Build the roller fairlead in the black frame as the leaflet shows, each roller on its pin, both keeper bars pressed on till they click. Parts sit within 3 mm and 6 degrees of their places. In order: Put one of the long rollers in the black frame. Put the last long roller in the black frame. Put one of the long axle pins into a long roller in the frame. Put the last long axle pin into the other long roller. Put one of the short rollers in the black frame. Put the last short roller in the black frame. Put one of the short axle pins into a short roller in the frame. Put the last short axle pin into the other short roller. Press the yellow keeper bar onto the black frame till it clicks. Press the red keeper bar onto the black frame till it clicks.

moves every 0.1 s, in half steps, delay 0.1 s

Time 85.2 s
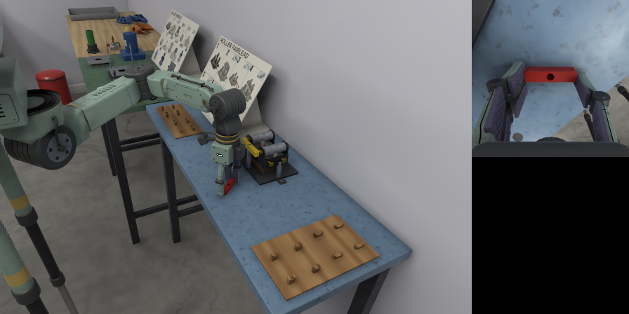C534 R498647431500600500458500409062e431596491

hold
R502482500500490500500
R504462499500474500500
R516456494500446500500e514460487
R530462489500420500500e524454479
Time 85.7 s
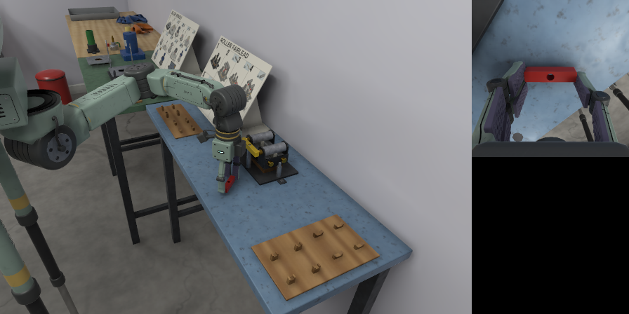C534 R499643431500600500466500406061e431594490

R543468484500404500500
R552474484500402500500
R560474482500398500500e544468464
R564472483500400498500e543462460
R569470487500398498500e544464456
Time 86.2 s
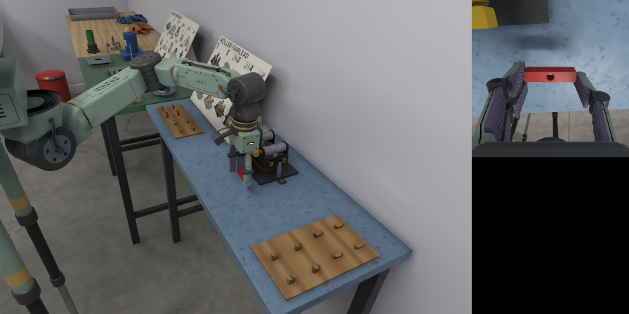C534 R510634427499600500547500412061e440584483

R574470494500398498500e545470454
R577472507500398498500e541474455
R573478523500400498500e533480461
R564488547500400498500e521490474
R555498568500406498500e512496486
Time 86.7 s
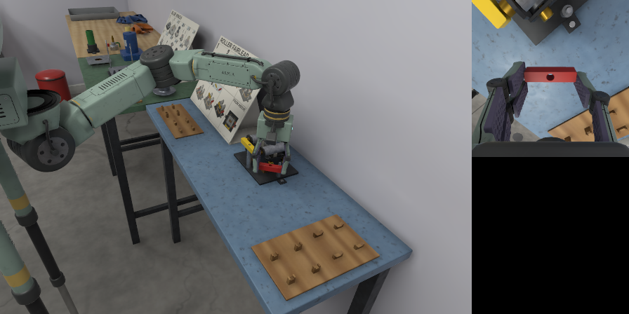C534 R530627428499600500599501486061e451576471

R537510572500424498500e502502499
R520514557500448498500e497504505
R508512533502472499500
hold
R500500502500500500500
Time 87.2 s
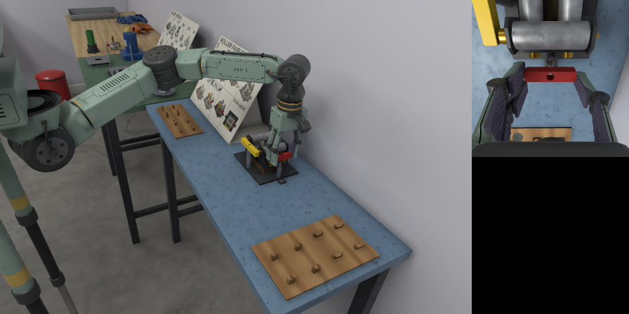C534 R539628442500600500590500544061e453576470

hold
hold
R498510501
R497520503
R499522504
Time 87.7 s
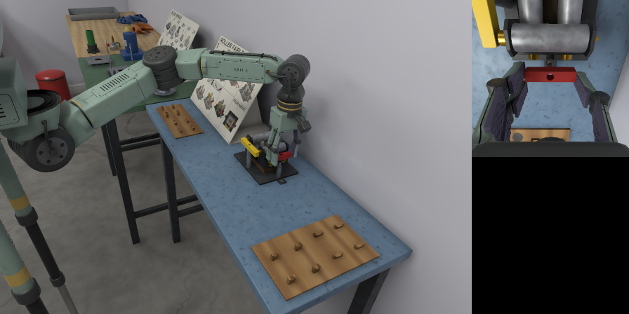C534 R538629442500600500590500545061e453577470

R500518502
R500518500
R500520500
hold
R500504500
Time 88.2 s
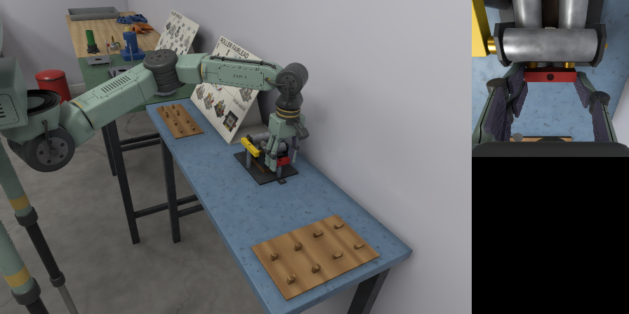C534 R538634443500600500590500545061e452580471

hold
hold
R500508500
R500516500
R500524500
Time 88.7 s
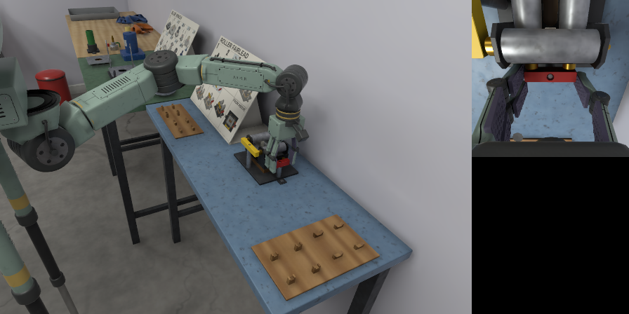C534 R538635443500600500590500545061e452580472

R500532500
hold
R500530502
hold
hold
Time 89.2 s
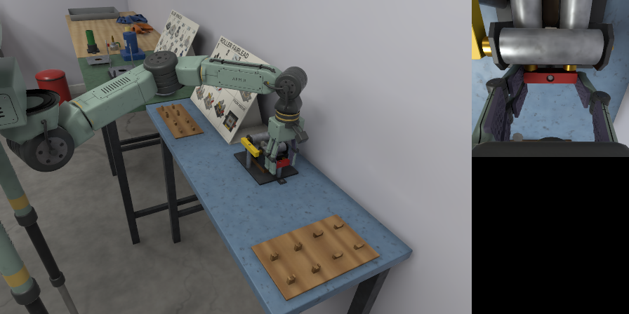C534 R538636443501600500589499545062e453581472

R500510502
R500498502e498494500
R500496502e500492498
hold
hold
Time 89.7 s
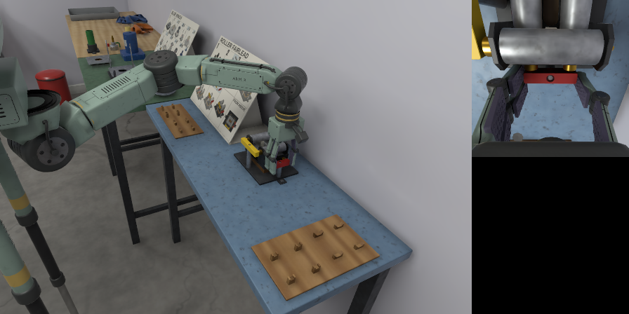C534 R538636443501600500589499545061e452580472

hold
R500498502500502502510
R500500502500502502507
hold
R500502498
hold
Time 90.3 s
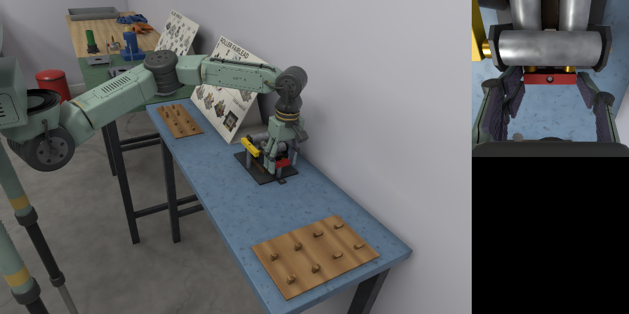C534 R538636443500600500589500545068e452580472

hold
hold
hold
R500478500
R500454500
R501432494
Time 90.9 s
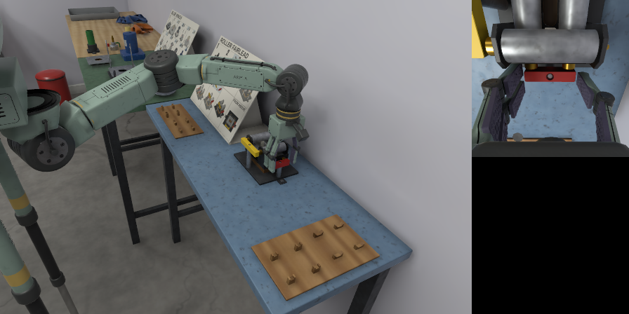C534 R538633443500600500590500544068e453580471

R505422489500500500522e506460475
R505408487
R505398489
R504414491
R504442493
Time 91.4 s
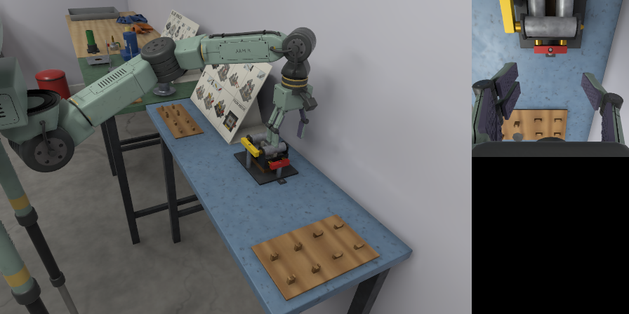C534 R539610440500600500590500544084e454570465

R503470497
R502492499
hold
hold
hold
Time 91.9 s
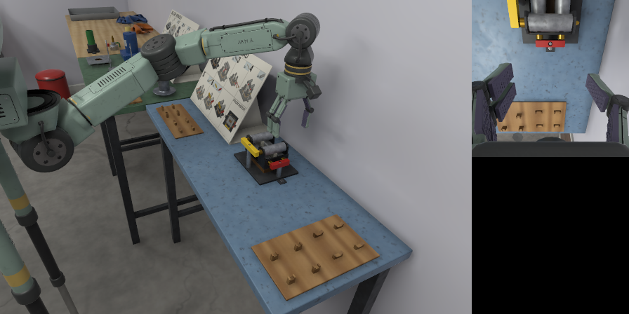C534 R540604440500600500590500544090e455567461

hold
hold
hold
hold
hold
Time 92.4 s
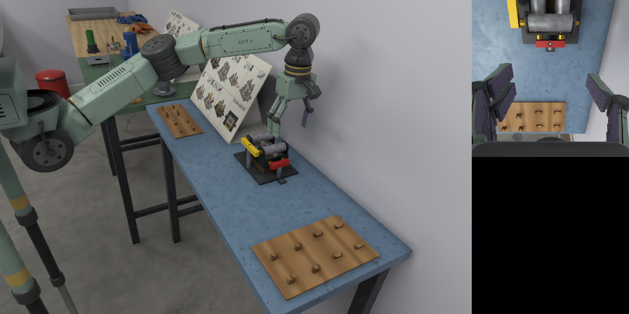C534 R540604440500600500590500544090e455567461

done
